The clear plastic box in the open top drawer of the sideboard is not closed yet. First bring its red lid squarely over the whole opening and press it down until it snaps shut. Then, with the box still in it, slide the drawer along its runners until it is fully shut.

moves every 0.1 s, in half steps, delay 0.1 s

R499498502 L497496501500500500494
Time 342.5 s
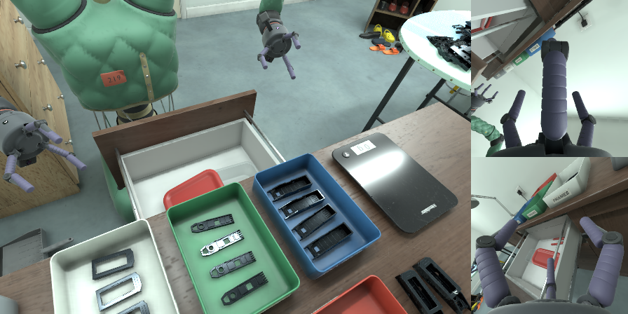C551 R427606327583507445444512418102e352518363 L545602420513507401598486512102e532512492

L485498490506504499500
L466500471517510496488
L441502448530520493500
L417504426543526492493
L398508411551532490500
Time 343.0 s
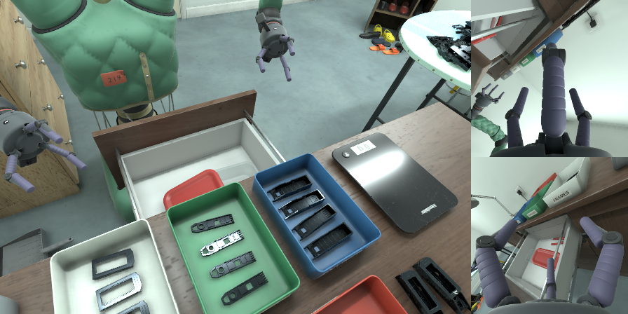C551 R427607327583507445444512418102e352518363 L538603413506519402598482502084e529505487

R497496501 L389512403555534488494
L386518403557536484500
L388522405558536483494
L389528406558536480500
L391532407557534477494
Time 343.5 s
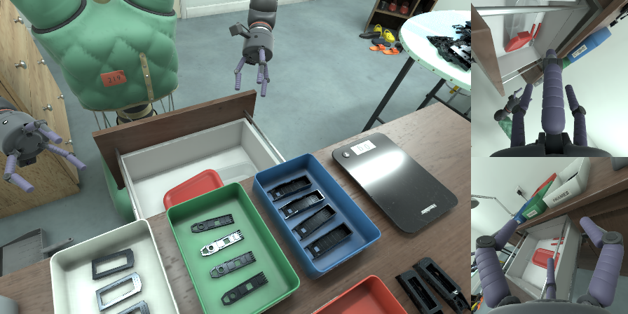C551 R427606327583507445444512418102e352518363 L519607395489551415594478475072e521493475

L393538408555534473500
L393540408553532472494
L394544409552532471500
L395550412550530470494
L397554413549530467500
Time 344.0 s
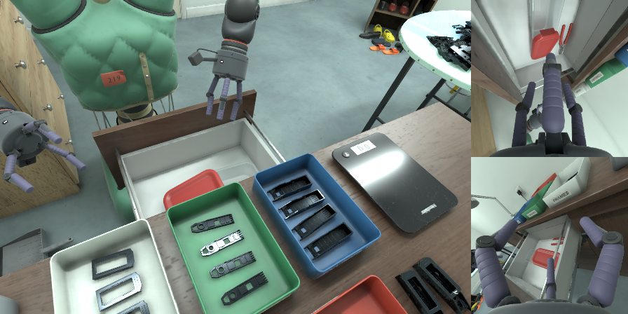C551 R427606327583507445444512418102e352518363 L497616374485583446580478444053e507489449

L401558413548530466496
L405562418547530464500
L416564423547530459500
L435562442548530455500
L462558464547528452500
